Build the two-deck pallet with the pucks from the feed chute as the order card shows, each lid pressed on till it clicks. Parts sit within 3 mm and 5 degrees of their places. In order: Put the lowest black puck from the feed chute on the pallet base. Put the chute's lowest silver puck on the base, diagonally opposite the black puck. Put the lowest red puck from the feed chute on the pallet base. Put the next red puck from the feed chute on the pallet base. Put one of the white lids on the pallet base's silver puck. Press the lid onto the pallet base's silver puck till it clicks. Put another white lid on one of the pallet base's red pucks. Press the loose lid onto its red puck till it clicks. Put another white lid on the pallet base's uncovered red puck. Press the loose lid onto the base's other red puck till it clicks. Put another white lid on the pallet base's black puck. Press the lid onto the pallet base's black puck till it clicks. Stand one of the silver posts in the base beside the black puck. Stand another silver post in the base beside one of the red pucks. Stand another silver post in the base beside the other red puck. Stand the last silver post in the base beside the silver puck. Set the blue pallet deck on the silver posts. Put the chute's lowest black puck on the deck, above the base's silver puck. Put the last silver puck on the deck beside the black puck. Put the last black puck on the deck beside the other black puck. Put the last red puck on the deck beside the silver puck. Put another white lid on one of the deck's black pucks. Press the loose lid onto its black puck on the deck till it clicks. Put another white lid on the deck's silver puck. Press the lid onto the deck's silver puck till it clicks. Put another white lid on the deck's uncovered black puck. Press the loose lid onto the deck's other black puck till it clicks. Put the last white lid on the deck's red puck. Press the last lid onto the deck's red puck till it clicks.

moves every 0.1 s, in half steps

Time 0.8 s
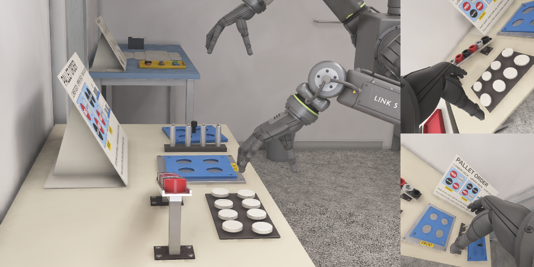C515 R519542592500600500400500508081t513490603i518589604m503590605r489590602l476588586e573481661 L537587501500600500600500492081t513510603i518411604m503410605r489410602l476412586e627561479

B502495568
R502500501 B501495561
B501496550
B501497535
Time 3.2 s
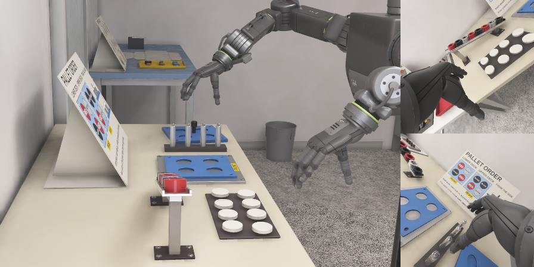C515 R503584640488597477410480462081t513490603i518589604m503590605r489590602l476588586e571526717 L557586487500600500599500510081t513510603i518411604m503410605r489410602l476412586e652561482

R485548553496494505500
R491526529
hold
hold
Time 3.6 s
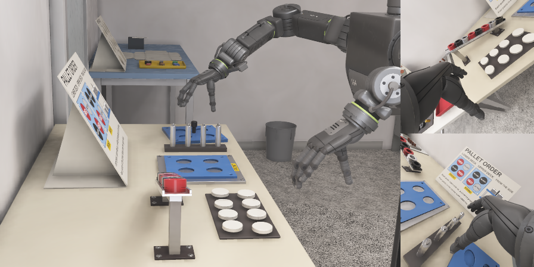C515 R501589645487596475411478460081t513490603i518589604m503590605r489590602l476588586e575531720 L557587487500600500599500510081t513510603i518411604m503410605r489410602l476412586e652561482

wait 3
R504498501
R504496501
hold
hold
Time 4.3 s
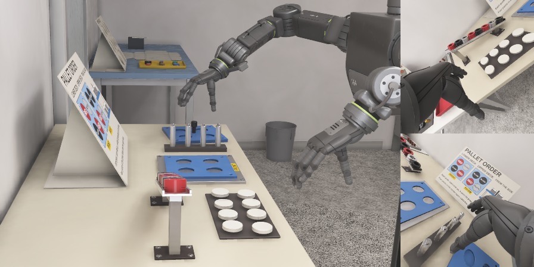C515 R502589645487596475411478460081t513490603i518589604m503590605r489590602l476588586e575531720 L557587487500600500599500510081t513510603i518411604m503410605r489410602l476412586e652561482

hold
hold
Rt515507502i501506498m500503500
Rt540533497i502517491m500513497r499506498l499501499
Rt550558483i503524485m500527490r498518492l497505497
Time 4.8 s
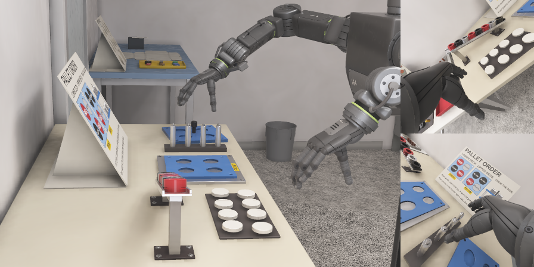C515 R502589645487596475411478460080t539505605i519598600m503597604r489593601l476588586e575531720 L557587487500600500599500510081t513510603i518411604m503410605r489410602l476412586e652561482

Rt533576466i504526480m500528488r497522488l493510492
Rt501569462m500525484r497523484l492513488
Rt485545473m500513490l493513487
Rt483522487i500503497r499505496l496505495
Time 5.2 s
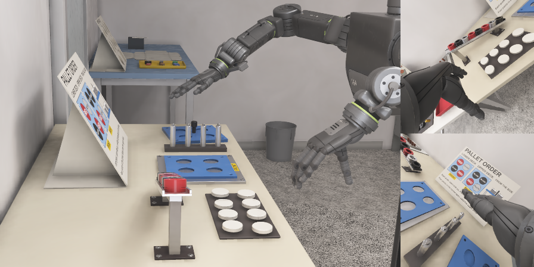C515 R502589645487596475411478460028t555581566i522618585m503626588r486618585l468601575e575531720 L557587487500600500599500510081t513510603i518411604m503410605r489410602l476412586e652561482

Rt492505499i497493507m500495504r500499501l498502498
Rt495490507i492467521m500463517r500482512l500493506
Rt490477511i492440523m500424504r503440511l504465514
Rt481466507i496433513m502420473r505420482l511438498
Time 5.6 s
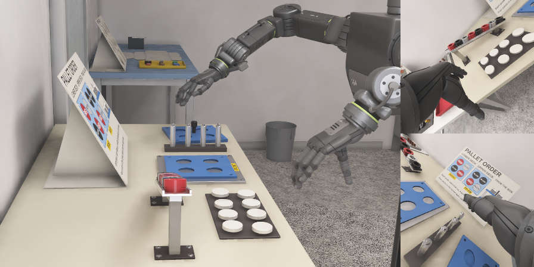C515 R502589645487596475411478460000t543571574i514577607m502571603r487580601l470581587e575531720 L557587487500600500599500510081t513510603i518411604m503410605r489410602l476412586e652561482

Rt474463497i499454502m502448460r505437460l513441472
Rt480473495m502482469r503472461l505465464
Rt488484495i500492498l504491475
Rm500499495r501499494l503500491
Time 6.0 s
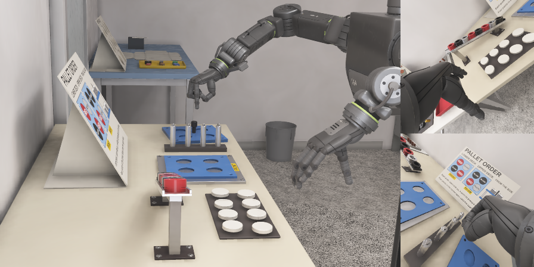C515 R502589645487596475411478460000t521539569i514544606m505537564r492533559l480532553e575531720 L557587487500600500599500510081t513510603i518411604m503410605r489410602l476412586e652561482

Rr500500496
Rt499499499i500497499l501500498 Lr500501500
Rt499499499 Li501500500m501500500r500517501l501507503
Rt499499499 Li502500500r501544490l503531505
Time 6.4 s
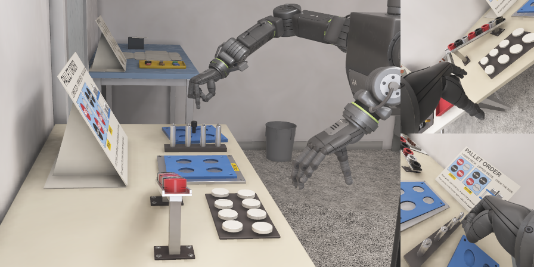C515 R502589645487596475411478460000t519538568i514540605m505537562r492534556l481532550e575531720 L557587487500600500599500510081t513510603i518411604m504410605r489419603l477416588e652561482

Rt498499499 Lm502500500r502554464l506551489
Lr502538456l505547465
Ll504524460
Ll501504474
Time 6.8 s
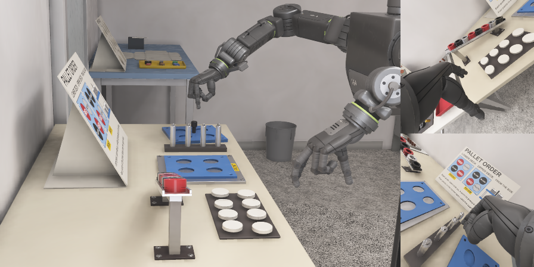C515 R502589645487596475411478460000t518537567i514540605m505537562r492534556l481532550e575531720 L557587487500600500599500510081t513510603i520411604m505410605r492467560l482468555e652561482

Ll500500493
Lr500500496l500500497
L502500501
L500502503503498500500l500500499
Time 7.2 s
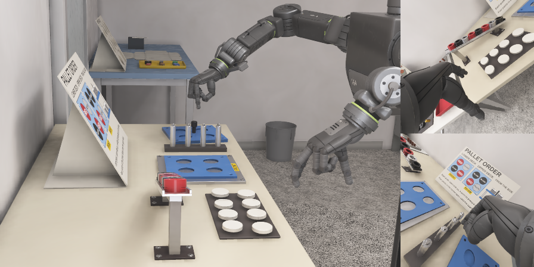C515 R502589645487596475411478460000t518537567i514540605m505537562r492534556l481532550e575531720 L557587487500600500599500510081t513511603i520411604m505410605r492467556l482467550e652561482

L496506505507498501500e493514502
L494512508512496502500
L488518511516496503500e486532507
L484522516520494501500l500499500e484536507
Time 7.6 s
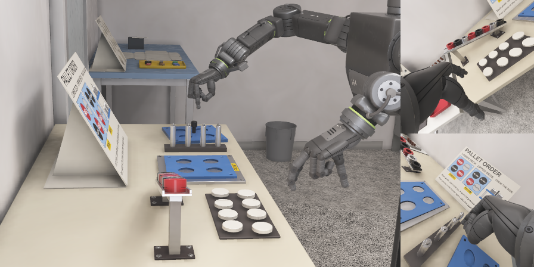C515 R502589645487596475411478460000t518537567i514540605m505537562r492534556l481532550e575531720 L555589488499600508599500513081t513511603i520411604m505410605r492467555l482468551e651563482

L478526520524494502500e474544509
L470528530529496503500e470548511
L462530539531496503500e461552512
L453530550534498503500e452556514
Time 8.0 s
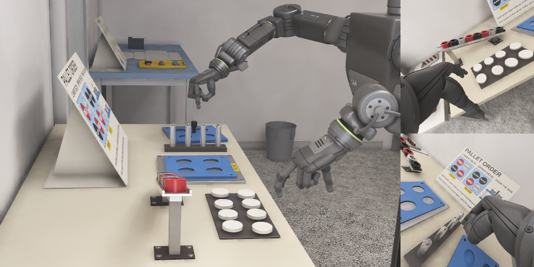C515 R502589645487596475411478460000t518537567i514540605m505537562r492534556l481532550e575531720 L549594494498597524599498515081t513511603i520411604m505410605r492467555l482467550e646571484

L443528562537500502500e439558517
L432526576540504502500e427558519
L424520591538508501500e414554522
L417510606538514501500e401548525
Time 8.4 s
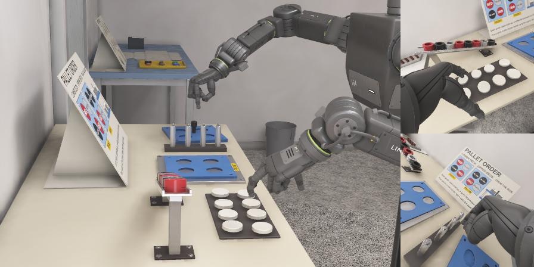C515 R502589645487596475411478460000t518537567i514540605m505537562r492534556l481532550e575531720 L538598508500589546599494512081t513511603i520411604m505410605r492467555l482467551e634581487

L410500620537518499500
L407486633533522498500
L408474645528526497500e366514529
L412462653521528497500e361498530
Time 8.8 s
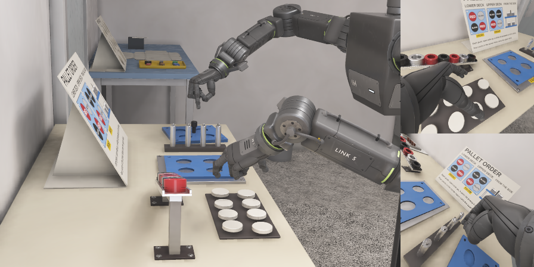C515 R502589645487596475411478460000t517537567i514540605m505537562r492534556l481532550e575531720 L522596531509579561600491496081t513511603i520411604m505410605r492467555l482467551e614586491

L418452658515532497500e357478532
L426446657505532497500e357460534
L436440652497534497500e358438536
L446438643487532497500e364420538
